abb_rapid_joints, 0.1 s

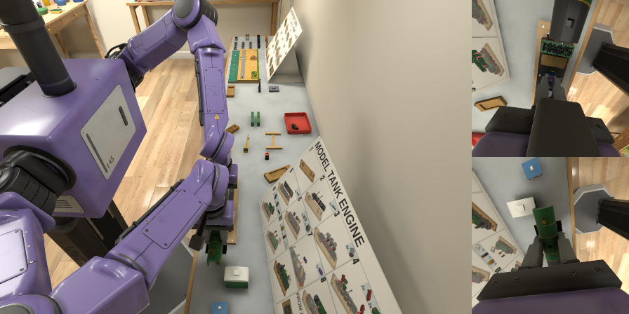R joints 110 52 64 128 -60 -89 8, 387 -156 111, 0 0 -100, -100 -2 0, 32. L joints 126 2 49 109 -43 -55 6, 383 -13 82, 0 0 -100, -100 -2 0, 12. Torso joints 735. Base. Camera 479 -485 701, -8 72 -69, 100 7 -3
T_ROB_R: MoveAbsJ [109.7,51.6,64.3,127.8,-60.3,-88.9,8.1], vmax, fine, tool0;
T_ROB_R: g_MoveTo 31.6;
T_ROB_L: MoveAbsJ [126.2,2.3,49.0,109.2,-43.0,-55.5,6.0], vmax, fine, tool0;
T_ROB_L: g_MoveTo 11.6;
Set_torso [734.6];
Set_base [0.0,0.0,0.0];

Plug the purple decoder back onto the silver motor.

T_ROB_R: MoveAbsJ [109.7,51.6,64.4,127.9,-60.2,-88.9,8.1], vmax, fine, tool0;
T_ROB_R: g_MoveTo 21.3;
T_ROB_L: MoveAbsJ [125.8,2.0,48.6,109.0,-43.5,-54.9,6.0], vmax, fine, tool0;
T_ROB_L: g_MoveTo 0.2;
Set_base [0.2,0.0,0.0];
